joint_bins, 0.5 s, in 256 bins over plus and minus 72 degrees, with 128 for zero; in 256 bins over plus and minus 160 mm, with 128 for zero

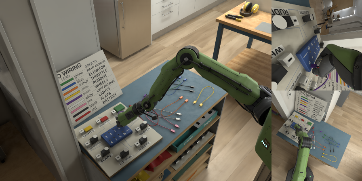R joints -56 138 92 -23 92, 603 -477 939, 25 -62 -75, 90 43 -5, 8, tips 15 31 124, 15 63 126, 7 44 65, -10 42 58. Torso joints 666. Base. Camera 735 423 1941, -18 -73 -66, -96 27 -4

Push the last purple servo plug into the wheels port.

141 121 139 126 118 22 128 127 128 128 128 128 128 128 133 128 127 132 128 128 128 128
